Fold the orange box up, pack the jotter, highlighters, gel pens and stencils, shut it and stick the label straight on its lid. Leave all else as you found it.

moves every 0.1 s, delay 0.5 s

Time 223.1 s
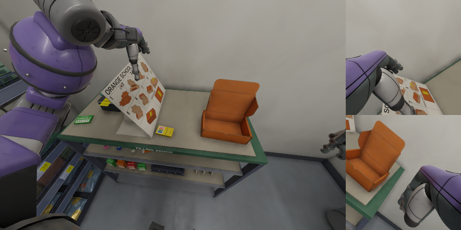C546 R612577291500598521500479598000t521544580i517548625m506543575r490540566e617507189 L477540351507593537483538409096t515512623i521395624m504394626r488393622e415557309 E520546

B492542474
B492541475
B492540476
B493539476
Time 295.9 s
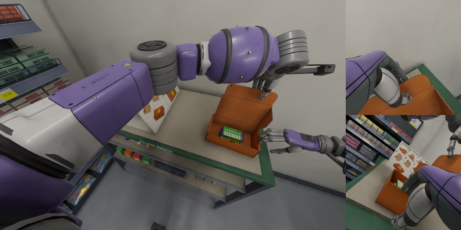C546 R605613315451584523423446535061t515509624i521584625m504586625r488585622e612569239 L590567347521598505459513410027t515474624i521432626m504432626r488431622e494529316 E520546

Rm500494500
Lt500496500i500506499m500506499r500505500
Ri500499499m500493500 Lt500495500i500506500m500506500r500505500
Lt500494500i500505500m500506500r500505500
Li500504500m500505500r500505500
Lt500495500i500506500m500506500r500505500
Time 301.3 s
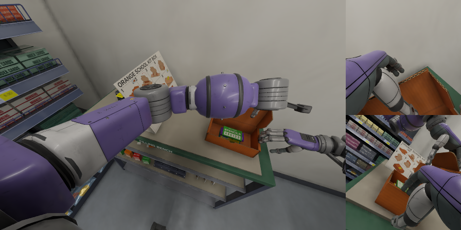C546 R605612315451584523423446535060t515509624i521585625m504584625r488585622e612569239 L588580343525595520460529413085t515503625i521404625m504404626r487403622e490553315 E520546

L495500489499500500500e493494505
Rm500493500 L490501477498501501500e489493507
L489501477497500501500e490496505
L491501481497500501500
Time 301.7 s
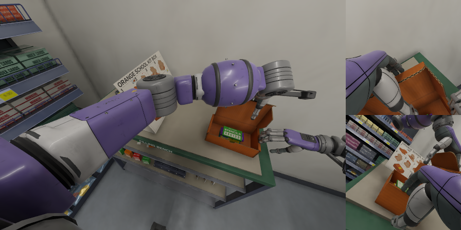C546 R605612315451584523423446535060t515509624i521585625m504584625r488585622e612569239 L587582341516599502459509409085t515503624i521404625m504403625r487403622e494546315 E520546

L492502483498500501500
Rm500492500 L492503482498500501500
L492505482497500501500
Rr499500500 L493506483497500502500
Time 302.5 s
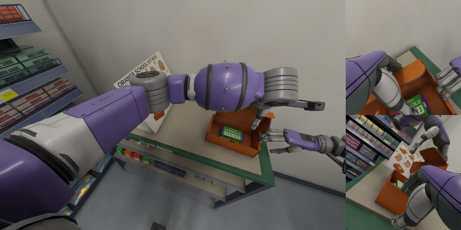C546 R605613315451584523423446535060t515509624i521585625m504585625r488585622e612569239 L581583328515599498458504409086t515503624i521402625m504402625r487402621e489545318 E520546

Rm500492499 L496515490i500501501m500503500
L497515493499500501500e498505500
L498513495
L498511497
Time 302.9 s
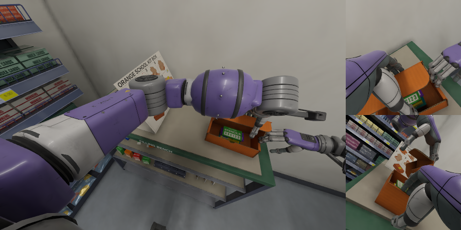C546 R605613315451584523423446535060t515509624i521585625m504585626r487585622e612569239 L578587321513599495458501409086t515503624i521403625m504402625r487402621e487549318 E520546

L499507498i500500499
hold
Lm500502501
hold
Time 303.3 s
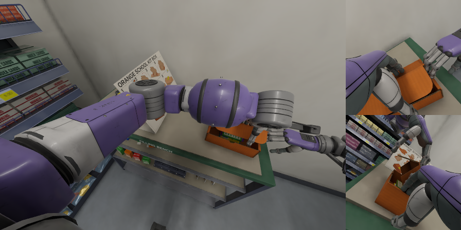C546 R605612315451584523423446535060t515509624i521585625m504584625r487585622e612569239 L576592317513599495458501409085t515503624i521404626m504403625r487403621e486551317 E520546

Lt500498500i500503500r500503500
L501503501t500492500i500509500m500501500r500509500
L501504501t500489500i500513500r500513500
L501504502t500489500i500513500r500513500
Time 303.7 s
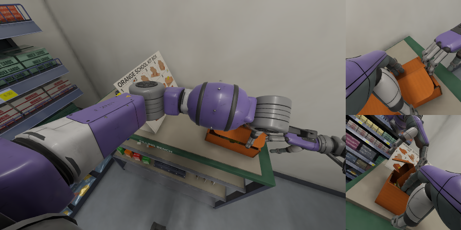C546 R605612315451584523423446535060t515509624i521585625m504584625r487585622e612569239 L576594316513599495458501409085t515503624i521404625m504403625r487403621e486552317 E520546

L502503503t500489500i500499500r500499500
L502503504500500499500t500496500i500502500m500503500r500501500
L503503505501500499500r500501500
L503503507502500499500t500497500i500507500m500506500r500501500
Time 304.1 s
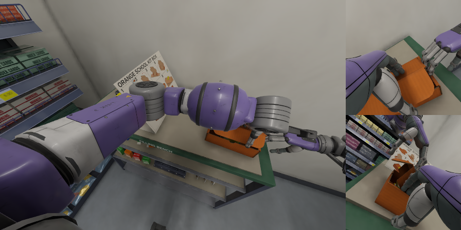C546 R605612315451584523423446535060t515509624i521585625m504584625r487585622e612569239 L576594317513599495458501409077t515499625i521409625m504404625r487408621e486552317 E520546

L503503506502500499500i500506500m500505500r500502500
L503504506503500499500t500495500i500505500m500505500
L503505507504500498500t500495499i500504500m500504500
L503506507505500498500t500494499i500504500m500503500r500501500
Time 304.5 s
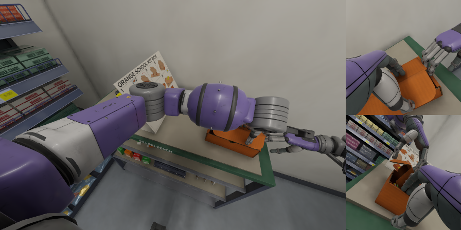C546 R605612315451584523423446535060t515509624i521585625m504584625r487585622e612569239 L576595318513599495458501409064t515488625i521414625m504406625r487411621e486553317 E520546

L503506507506500497500t501494499m500503500r500501500
L504506508506500497500t500493500i500503500m500503500
L503506508504500498500t500492500m500503500r500501500
Lr500501500
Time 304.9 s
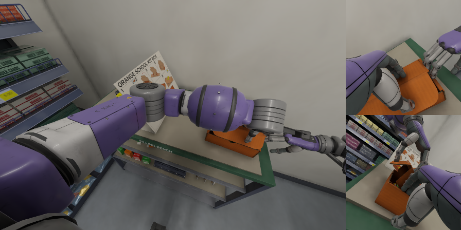C546 R605612315451584523423446535060t515509624i521585625m504584625r487585622e612569239 L578596320515599499458505409056t515487625i521421625m504412625r487414621e486553317 E520546

L501503503501500500500t501492499
L501502503r500501500
Lt500494499
L501502503501499500500r500501500
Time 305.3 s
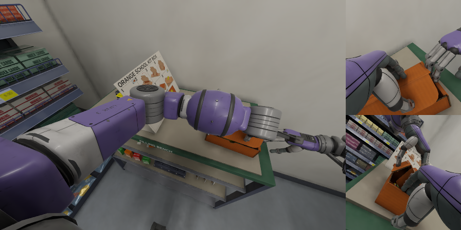C546 R605612315451584523423446535060t515509624i521585625m504584625r487585622e612569239 L579598323519598506458514410052t515487624i521424625m504415625r487415621e486555317 E520546

L502505504505499498500
L503508505508500496500
L502510504509500496500t500496500r500501500e498505499
L500510501509500496500t501497500i500499500
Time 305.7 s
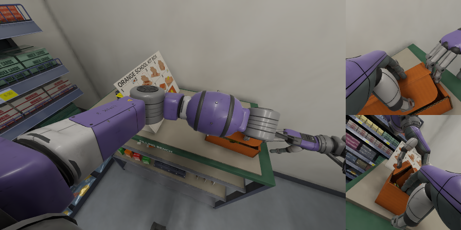C546 R605612315451584523423446535060t515509624i521585625m504584625r487585622e612569239 L579598323519598508458515411050t515485624i521425625m504417625r487416621e486555317 E520546

L499510499508500497500t500498500m500499500
L499511498506500497500t500498500
L499510497501500499500t500497500i500501500
L498508496497500502500t500494500i500503500m500501500r500501500
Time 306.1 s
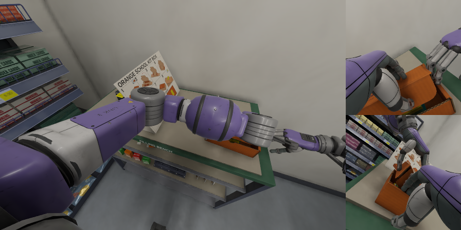C546 R605612315451584523423446535060t515509624i521585625m504584625r487585622e612569239 L580600324523596515459523412049t515485624i521425625m504417625r488416621e485557316 E520546

L495507489495500503500
L491507481494500503500i499507500
L490510479497500502500m500505499r500501500e499506498
L492513482500500500500i499508500r500501500e500507497
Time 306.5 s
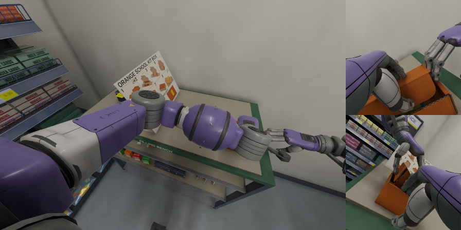C546 R605612315451584523423446535060t515509624i521585625m504584625r487585622e612569239 L579603323527593524460534415052t515486624i521423625m504416625r488417621e485559316 E520546

L496512490t500505500i500497500m500506500r500503500e500506497
L499512495500500500500
L500508499m499506501
Lm499506500
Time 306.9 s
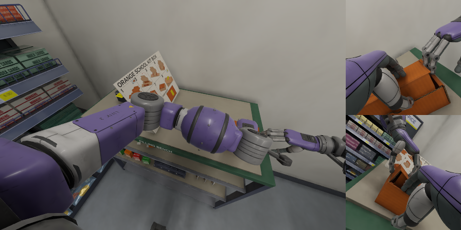C546 R605613315451584523424445535060t515509624i521585625m504585625r487585622e612569239 L576605317524595519459528413046t515481624i521423625m504415625r488417621e484561315 E520546

hold
R500500500500500500500 L500500500500500500500m500505500
hold
R501501500
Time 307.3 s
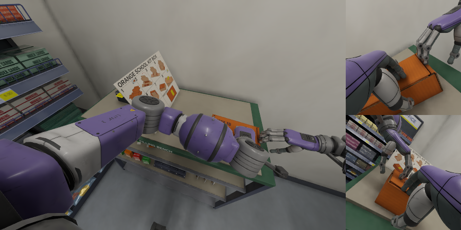C546 R605613315451584523423446535060t515509624i521585625m504584625r487585622e612569239 L575609314525595520460529413050t515484624i521421625m504418625r488419621e484563314 E520546

Rm499495499
Rm499496499 Lm500502499
Lm500501499
R501504500499500499500m500497500 L501504500m500500499
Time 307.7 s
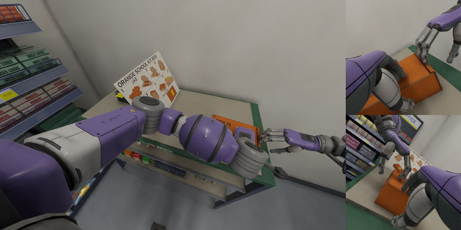C546 R605612315451584523424445534059t515509624i521585625m504582625r487585622e612569239 L575609314525595521460530413049t515485624i521420625m504422626r488420621e484563314 E520546

R501507500498500498500m500497500 L501507500m500499500
R500508500m500497500 L500491501500500501500m500498500
Rm500497500 L497463504501499502500m501498501e502480508
R500507500498501499500 L491447511504498505500e501469512
L482451518508496508500m500499500e498468512
Rm500495501 L483467517508496508500e497477509
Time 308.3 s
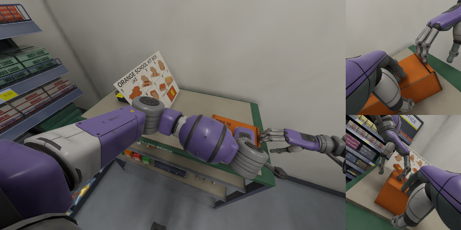C546 R605612315451584523423446534059t515509624i521585625m504583625r487585622e612569239 L575610314525595521460530413049t515485624i521420625m504423625r488420621e484564314 E520546

R499506500 L491485510e499488504
hold
Rm500494502
hold
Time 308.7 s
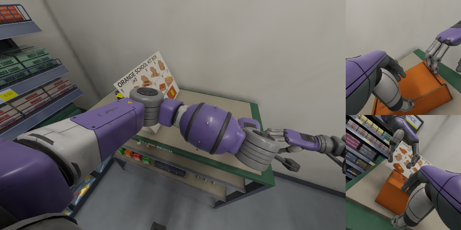C546 R605613315451584523423446535061t515509624i521585625m504585624r487585622e612569240 L572595317520595525460531414050t515485624i521420625m504421625r488420621e484557317 E520546

hold
hold
Rm500493501 L499500503
L496498508499500498500
Rm500493500 L491495515498500496500e481505505
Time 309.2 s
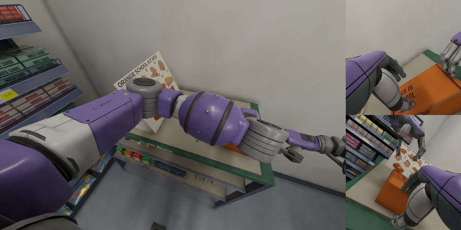C546 R605613315451584523424446535061t515509624i521585625m504586625r487585622e612569240 L568589321514594531461534415050t515485624i521420625m504421625r488420621e483551319 E520546

L485492522498500495500e472508507
L479489529498500494500e463508507
L473484536499500493500e455507506
L466479541501499491500e448507504
Rm499493500 L458476543504499491500e442507501
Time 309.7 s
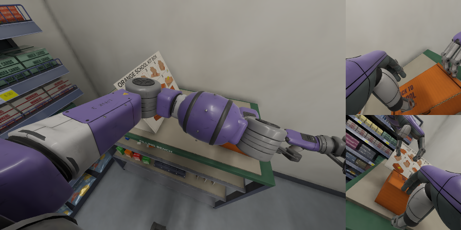C546 R605613315451584524424446535061t515509624i521585625m504585626r487585622e612569240 L567589323516594530461534414050t515485624i521420625m504421625r488420621e479552320 E520546

L451472544507499492500e438505496
L445467543510498493500e436501491
L441465539512498494500e437498486
Rm500493500 L440464533514498496500e440496483
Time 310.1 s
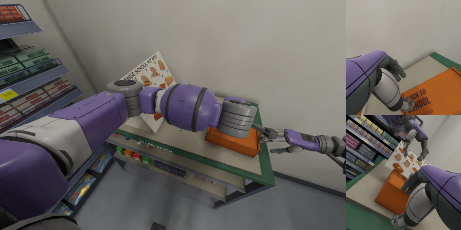C546 R605613315451584524424446535061t515509624i521585625m504585625r487585622e612569239 L560584333523593528464535414050t515485624i521420625m504421625r488420621e467554322 E520546

L442463526515498498500e445494480
L447464519515498500500e452491479
L453466513515498501500e459489479
Rm500492501 L461471508513499503500e466490481
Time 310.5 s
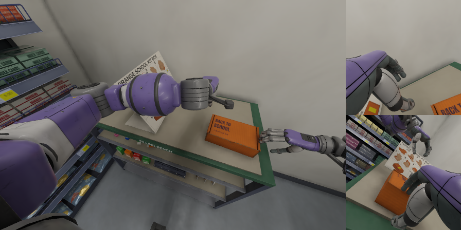C546 R605613315451584523424446535061t515509624i521585625m504585625r487585622e612569239 L540572351533587537470547417050t515485624i521420625m504421625r488420621e442556321 E520546

L471477504510499503500e475492484
L480484503507499502500
L490491502504500501500
L496498501502500501500
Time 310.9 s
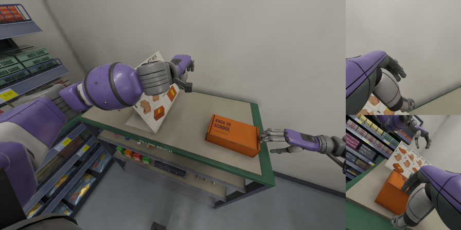C546 R605613315451584523424446535060t515509624i521585625m504585625r487585622e612569239 L516556363535576555474564428050t515485624i521420625m504421625r488420621e419553313 E520546

Rm500493500 L500500501
hold
hold
L501501501
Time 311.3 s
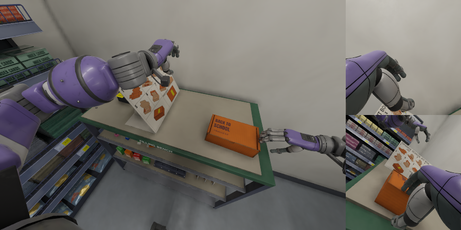C546 R605613315451584524424446535060t515509624i521585625m504584626r487585622e612569240 L502545365532567567472574439050t515485624i521420625m504421625r488420621e407549305 E520546

Rm499493500 Li500501500
R499493501497500498500 L485498506499502500500t500494500i500506500m500506500r500506500
R498470502497501497500m499493499 L460492515499504500500t500488500i500512500m500511500r500512500
R496457509495507493500m500495499 L441487522500506500500i500512500m500511500r500512500
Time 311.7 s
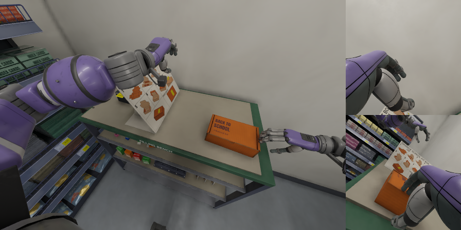C546 R605613315451584524424446535060t515509624i521585625m504585626r487585622e612569240 L502544365531567568472575440050t515485624i521420625m504421625r488420621e407549305 E520546

R493464515491515488500m501504500 L437486521500507500500t500496500i500502500m500501500r500506500
R491476520489520486500m501506500 L437489521500506500500t501487497i500507498m500503499r500503500
R492482522489521485500 L438492522500504500500t500498500i500502500m500502500
R493485519491518488500m500503500e508481499 L446496519500503499500t500495499i500506499m500503500
R495490513494512492500 L459499513t501487496i500510498m500506499r500501500
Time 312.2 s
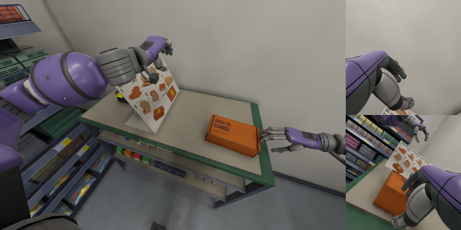C546 R605608315452585522423448537057t515509624i521585625m503579625r487585622e613567237 L494543368533567566470574440040t515481624i521426626m504426625r488425621e399545299 E520546

R497494508496508495500 L469501510t500501500i500501500m500500501
R499496507497506496500 L472501509t500493498i500503499m500502499
R499497505497505496500 L474502508t499510503i500493502m500498501
R498498503 L475504505499499500500e501472492
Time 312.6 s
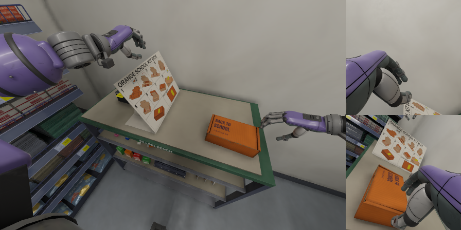C546 R603596323475595518427470561060t515509624i521585625m504583625r487585622e618560231 L468538377538567564465574442021t516469623i521434625m504432624r488432621e387532282 E520546

R499499501500501499500 L484504504e504461497
L493503503500500501500e508465502
L494505504e507477503
L491504503500500500500e505484501
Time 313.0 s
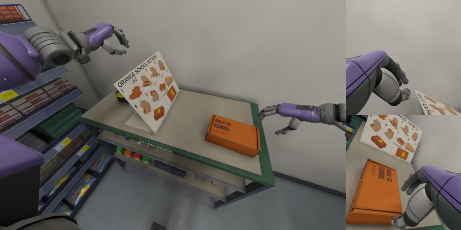C546 R602593327487598514434481573060t515509624i521585625m504584625r487585622e620555232 L453538382540567563465574443014t516466622i521438624m504434625r488433621e384527276 E520546

L489505502e504488501
L489505501
L490505501
L490505502
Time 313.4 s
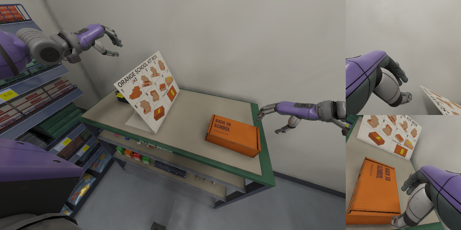C546 R601592327489599513436483575060t515509624i521585625m504584625r487585622e620554232 L446539384539567563465574443024t515472624i521434626m504434625r488433621e386512275 E520546

L490505502
L489504502
L483510502
L469524501
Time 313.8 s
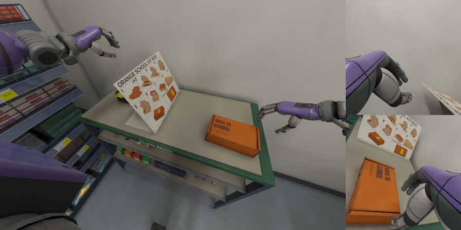C546 R601592328489599513436483575060t515509624i521585625m504584625r487585622e620554232 L441541384539567563465574443024t515472624i521434626m504434625r488433621e388507275 E520546

L457540500499500501500
L455549498498501501500
L461555497498501501500
L472559496498501501500
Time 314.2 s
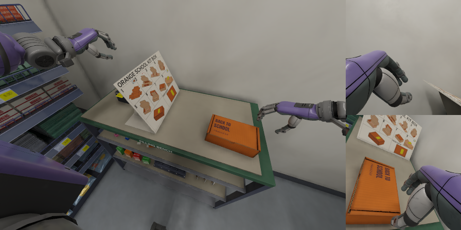C546 R601592327489599513436483575060t515509624i521585625m504584625r487585622e620554232 L438542385539567563465574443024t515472624i521434626m504434625r488433621e389505275 E520546

L480563496498501501500
L487563497498501501500
L491561498
L495555498499500501500
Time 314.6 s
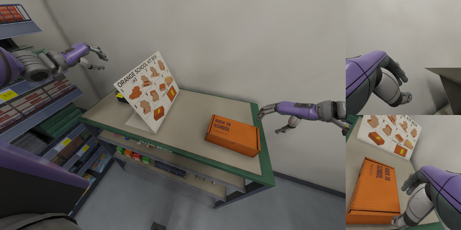C546 R601592328489599513436483575060t515509624i521585625m504584625r487585622e620554232 L422556385539568562464573442024t515472624i521434626m504434625r488433621e388509278 E520546

L498540499
L500521500
hold
hold
